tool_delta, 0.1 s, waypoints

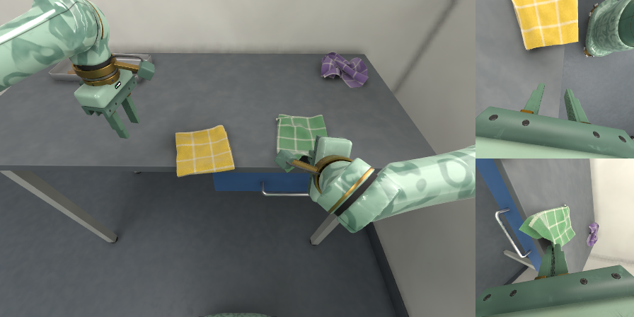R 168 369 294, 10 61 78, 7 -79 61, 3. L -249 340 361, 0 100 0, -19 0 -98, 40. Base. Head 0 52. Camera 1324, 0 79 61, 100 0 0

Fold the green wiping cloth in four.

R499522471535500501499 L500501500500500501500 B500500500 E504500
